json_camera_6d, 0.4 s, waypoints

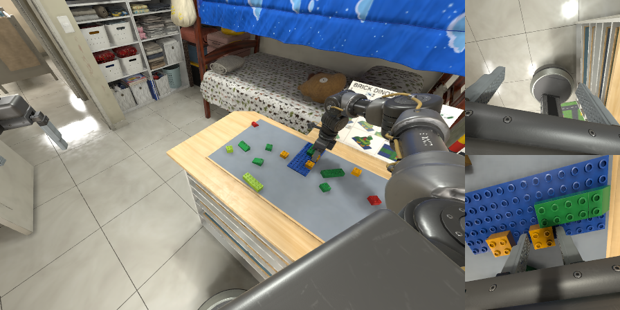R 404 6 852, 0 69 72, 67 -53 51, 41. L -469 -8 413, 0 70 72, 90 -31 30, 110. Base. Head -26 46. Camera 651, 0 -70 -72
{"right": {"position": [0.404, 0.006, 0.852], "rotation": [-0.740, -0.485, 0.466, 0.672, -0.533, 0.513], "gripper": 0.041}, "left": {"position": [-0.469, -0.008, 0.413], "rotation": [-0.435, -0.646, 0.627, 0.900, -0.313, 0.303], "gripper": 0.110}, "base": [0.000, 0.000, 0.000], "head": [-0.451, 0.801]}

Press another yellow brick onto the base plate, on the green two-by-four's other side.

{"right": {"position": [0.405, -0.004, 0.843], "rotation": [-0.740, -0.485, 0.466, 0.672, -0.533, 0.514], "gripper": 0.041}, "left": {"position": [-0.469, -0.008, 0.414], "rotation": [-0.435, -0.646, 0.627, 0.900, -0.312, 0.303], "gripper": 0.110}, "base": [0.000, 0.000, 0.000], "head": [-0.451, 0.801]}
